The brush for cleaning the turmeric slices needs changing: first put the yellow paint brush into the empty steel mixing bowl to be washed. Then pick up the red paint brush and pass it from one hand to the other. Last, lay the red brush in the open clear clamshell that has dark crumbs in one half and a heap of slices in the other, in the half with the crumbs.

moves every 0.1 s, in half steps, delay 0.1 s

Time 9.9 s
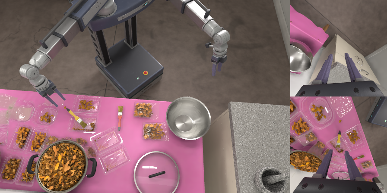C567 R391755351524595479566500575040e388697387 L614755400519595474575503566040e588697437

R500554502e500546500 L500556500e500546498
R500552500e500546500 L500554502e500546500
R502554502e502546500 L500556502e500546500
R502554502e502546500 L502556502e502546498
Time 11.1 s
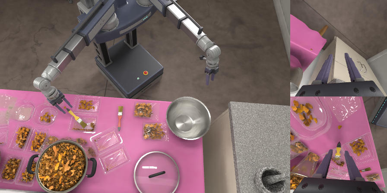C567 R391785351525594478566500575040e388727387 L613785400519595474575503566040e587727437

R500522502e498526502 L502524502e498526502
R500512502e500514502 L502512502e500514500
L500506500
hold
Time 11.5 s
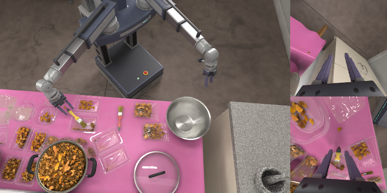C567 R391790351525594478566500575040e388731388 L614790400520594473575503566040e587731438

hold
hold
R500498502500500500460
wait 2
L502498502
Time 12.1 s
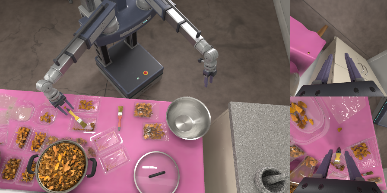C567 R391790352525594478566500575037e387731388 L613790400520594473575503566040e587731438

hold
hold
hold
hold
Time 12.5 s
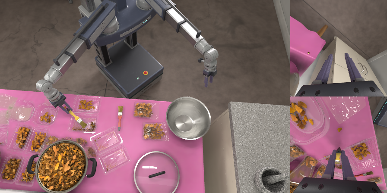C567 R391790352525594478566500575015e387731388 L614790400520594473575503566040e587731438

hold
hold
hold
hold
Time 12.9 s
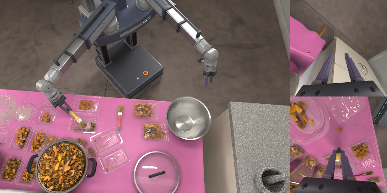C567 R391790352525594478566500575015e387731388 L614790400520594473575503566040e587731438

R502496500
R502490500e500492500 L500492500e500492500
R502478500e500480502 L500478500e500480500
R500462502e500466502 L500464502e500466500
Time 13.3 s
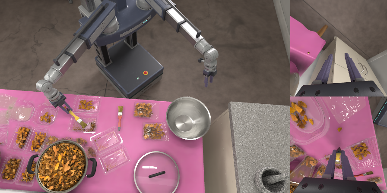C567 R391789351525594478566500575015e388729388 L613789400520594473575503566040e587729438

R500450502e498458504 L502452502e498458502
R500440502e496454506 L502442502e496454506
R502438502e494454506 L502440502e496454506
R502438502e496454506 L500440502e496454504
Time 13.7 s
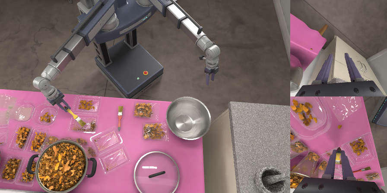C567 R391780351526594477566500575015e387720388 L614780400521594472575503566040e587720438

R500442500e498454502 L500444500e498454500
R500442500e498454502 L500444500e500454500
R500440500e500454502 L500442500e500454500
R502442502e500454502 L500444502e500454502
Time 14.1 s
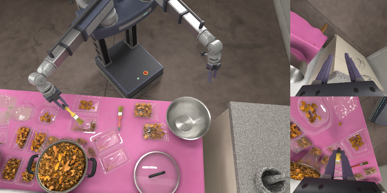C567 R391770351527594477566500575015e387710388 L613770400521594472575503566040e586710438

R502440502e500454504 L502442502e500454502
R502442502e500454502 L502442502e500454502
R500444500e500454500 L502446502e502454498
R500454500e504454496 L500456502e506454494
